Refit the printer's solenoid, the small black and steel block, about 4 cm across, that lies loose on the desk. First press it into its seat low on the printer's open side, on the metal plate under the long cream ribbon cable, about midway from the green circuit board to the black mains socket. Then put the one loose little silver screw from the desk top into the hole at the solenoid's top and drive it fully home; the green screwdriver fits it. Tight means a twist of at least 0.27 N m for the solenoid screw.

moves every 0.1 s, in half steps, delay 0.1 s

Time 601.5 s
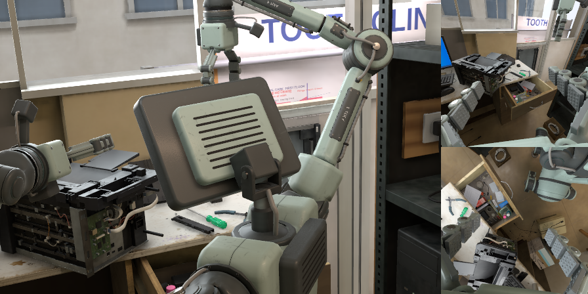C516 R498557544500600500458500409116e573536536 L436562470515513598596474489116e408628373

hold
R500494500 L500494500
R500480500e500482500 L500480500e500480500
R500464500e500464500 L500466500e500464500
R500456500e500456500 L501456498e500456500
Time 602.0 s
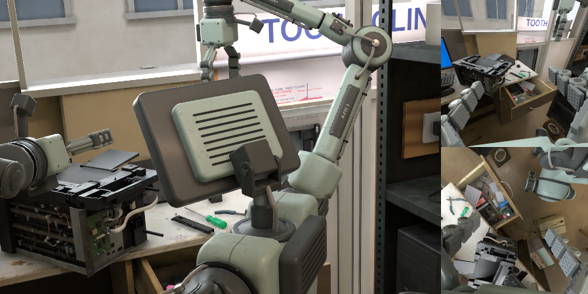C516 R498554544500600500458500409116e573535536 L436558470515513598596474489116e408626373

R500458500e500458500 L500458500e500458500
R500464500e502460501 L500464500e501464498
R500480500e503474502 L500478500e502478497
hold
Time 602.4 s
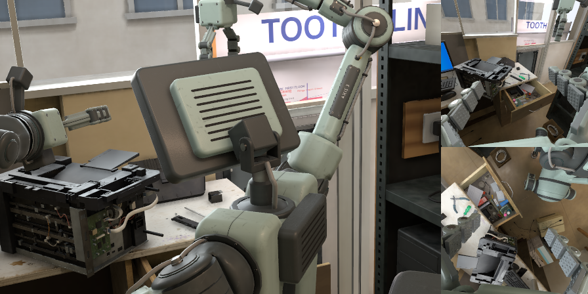C516 R498545544500600500458500409116e573525536 L436550470515513598596474489116e408617373

hold
hold
hold
hold
hold
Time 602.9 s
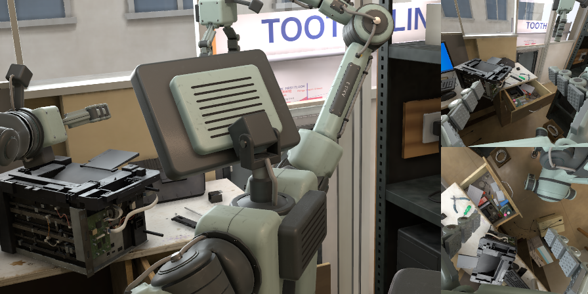C516 R498545544500600500458500409116e573524536 L436550470515513598596474489116e408616373

R500498507500504503500
R498498516499512504500
R497498528500518507500e505510514
R498500538500526510500e509516521
R498500550501534513500e511520525
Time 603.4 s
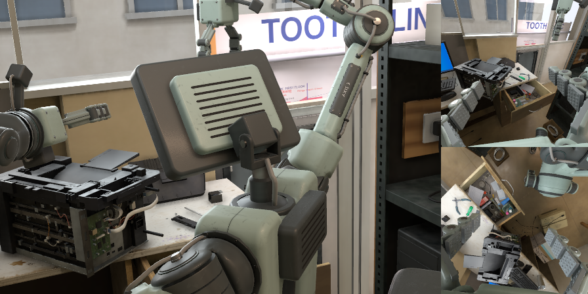C516 R498545547497600500452499412116e574525537 L436550470515513598596474489116e408616373

R499500563501540516500e512524528
R498502575497548518500e514528532
R498504585496556519500e513532537
R501508594495562521500e514538539
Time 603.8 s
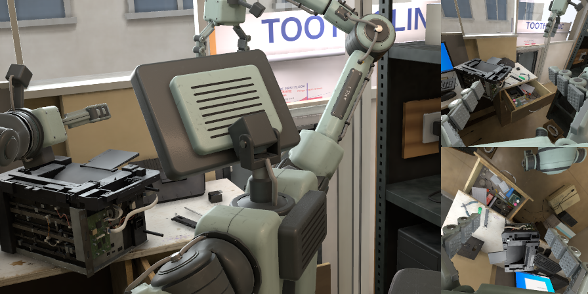C516 R497545562485599502427490433116e576531544 L436550470515513598596474489116e408616373

R502514603492566521500e514544542
R504522614489572522500e512548545
R506530622488576523500e511554547
R508538626485580524500e508558547
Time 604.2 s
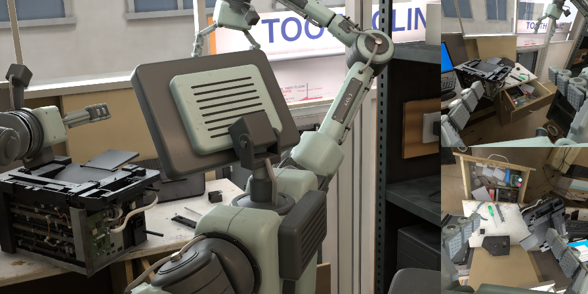C516 R498548585471595506406473479116e579540554 L436549470515513598596474489116e408616373

R510548630481584523500e505560548
R510558633479586522500e499564549
R510570633478586521500e495568548
R508580629476586522500e491568547
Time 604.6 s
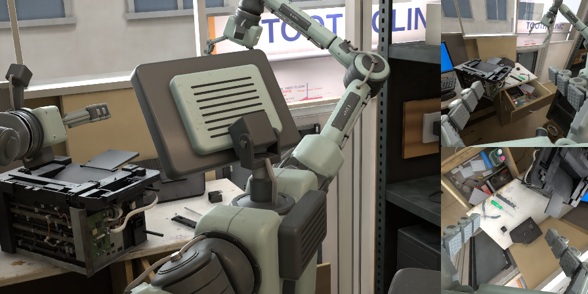C516 R500557610461591513415459535116e579553565 L436549470515513598596474489116e408616373

R506590625476586520500e488572543
R505600620476584517500e484574540
R504606611477582515500e478572538
R501612602478580516500e473570537
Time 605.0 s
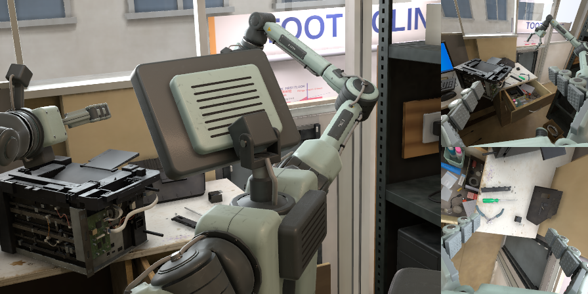C516 R502578641459588522471464589116e576569575 L436549470515513598596474489116e408616372

R495614593479578515500e469570532
R489614581482574512500e469566527
R487614569484570508500e465562524
R484608560487564511500e462556522
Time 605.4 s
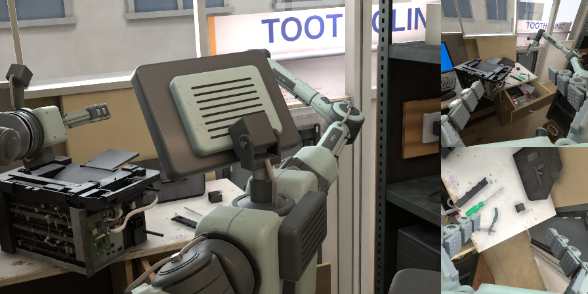C516 R501601660464589529524479595116e569585582 L436550470515513598596474489116e408616373

R481604550489560509500e466556517
R478596544493554507500e465548514
R477586535495548506500e466542510
R477578528496542505500e467536508
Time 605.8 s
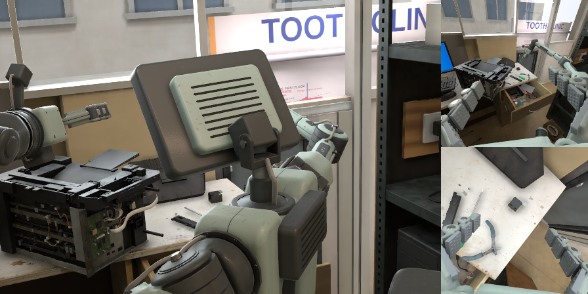C516 R497627674474590535570493571116e560598586 L436549470515513598596474489116e408616373

R478570521496538505500e469534505
R478558516499532504500e472530505
R480550510500526503500e479522502
R484540508500522503500
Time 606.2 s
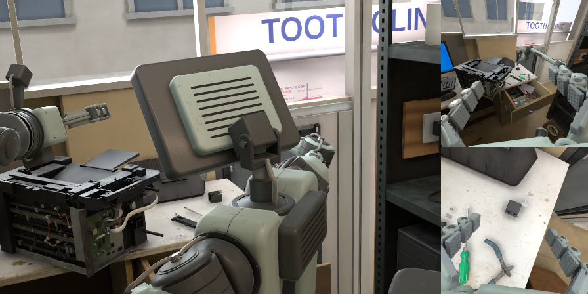C516 R492643679481590539588498547116e553606588 L436550470515513598596474489116e408616373

R488530506500516503500
R489520505500510503500
R493510503
R497504500500502500500
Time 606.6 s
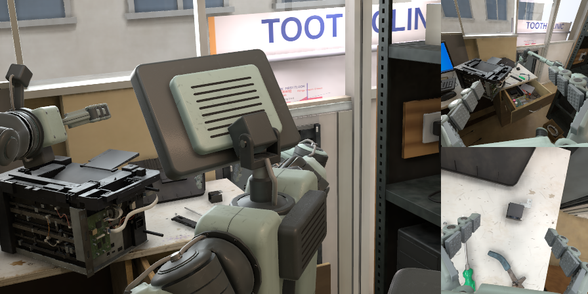C516 R489651680485590541594500535116e549609588 L436550470515513598596474489116e408616372

hold
hold
hold
R500506517491500496467
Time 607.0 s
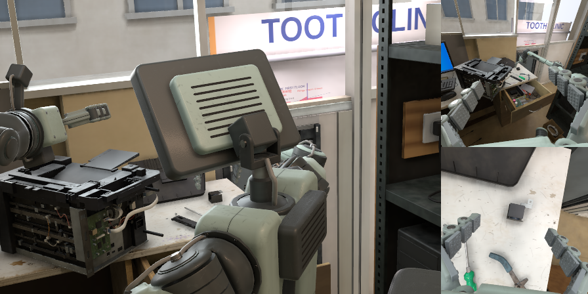C516 R488651680485590541594500535116e549609588 L436550470515513598596474489116e408616372

R496514529479500492460
R488522523479500492460
R490520517485500494460
R493518513491500496460
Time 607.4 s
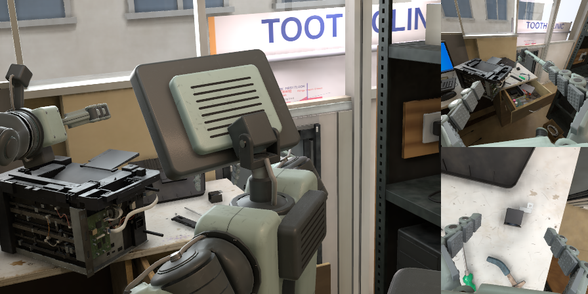C516 R488655685489595528594501535110e530609590 L436550470515513598596474489116e408616372

R494522508495500496460
R497524508500502497460
R498522506
R499516504e482492497
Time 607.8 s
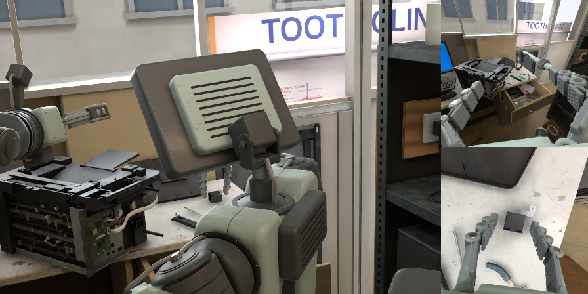C516 R487659687490596525594501534057e515600589 L436550470515513598596474489116e408616372

Re488492499
hold
R499500502500500500481
hold
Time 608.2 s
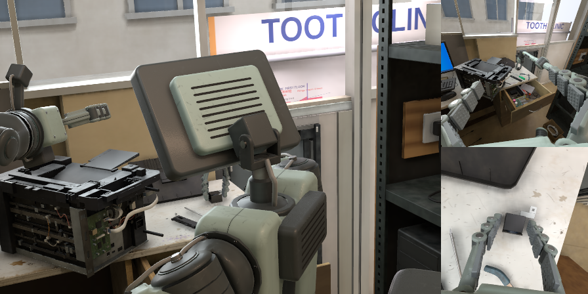C516 R487661687491596525594500534050e512599589 L436549470515513598596474489116e408616373

hold
hold
R500500500
R503500492497500498500
R507500480491500496500
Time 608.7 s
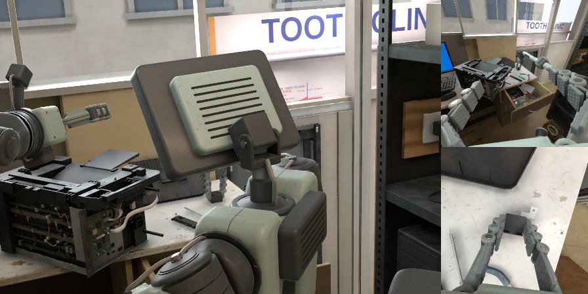C516 R486661687491596525594500534033e512599589 L436549470515513598596474489116e408616373

R509500474488500496500e506502499
R510502473486500495500e510508503
R511502471486500495500
R511502471486500495500
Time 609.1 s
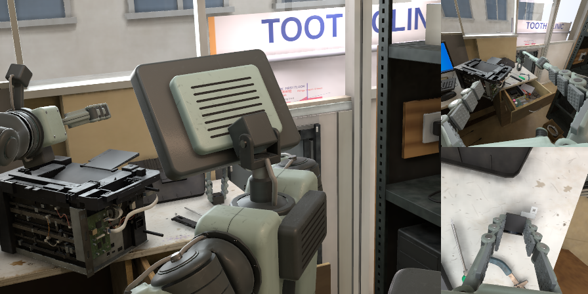C516 R488661682494598518594500534033e513599589 L436549470515513598596474489116e408616373

R511500471486500495500
R512502469486500495500
R509502477490500497500
Re491490499
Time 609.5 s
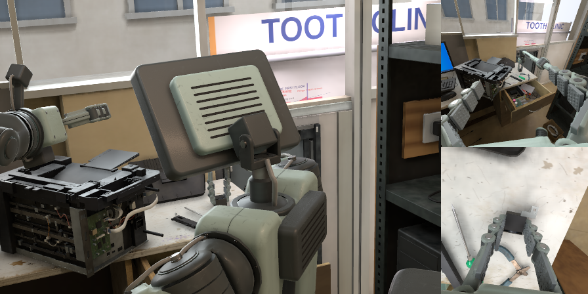C516 R490661676498600508594500534033e514600589 L436550470515513598596474489116e408616373

Re484486498
R498502499498500499489e485486497
hold
R500500500
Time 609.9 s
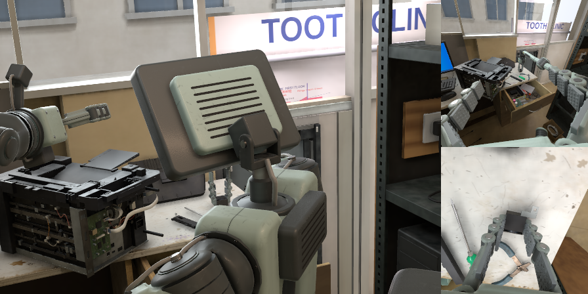C516 R491661675498600505594500534033e514599589 L436549470515513598596474489116e408616373

R502500501
hold
hold
hold
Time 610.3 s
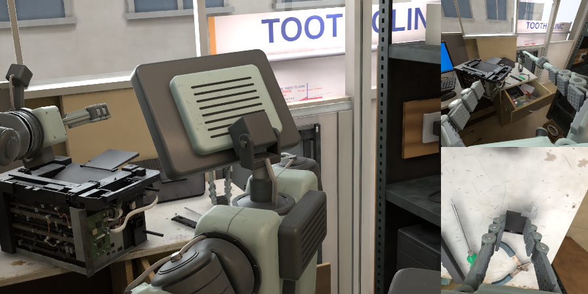C516 R491661675498600505594500534032e513598589 L436550470515513598596474489116e408616373

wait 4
R500498500e507510500
R499480494e533536502
R498460486e548542502
R501450481502500501500
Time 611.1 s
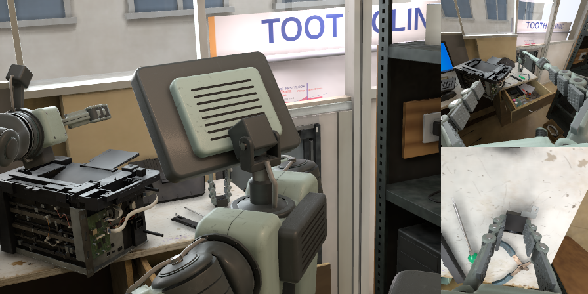C516 R490659674498600505594500534032e516602589 L436550470515513598596474489116e408616373

R498458472504498505500
R496466465507496507500
R496468460509496509500e575536495
R495478459509494511500e575532488
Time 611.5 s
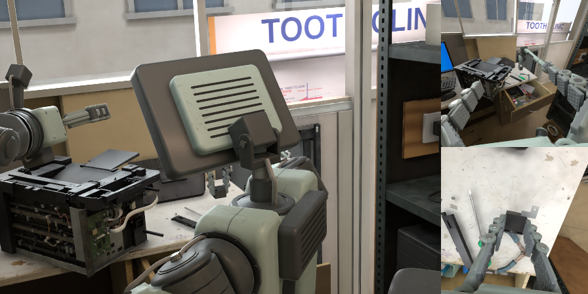C516 R490650669496599510593500536032e531611589 L436550470515513598596474489116e408616373

R495492459511494513500
R494500461511494513500e576518483
R492498460513492512500e567524479
R490498456515492513500e553542474
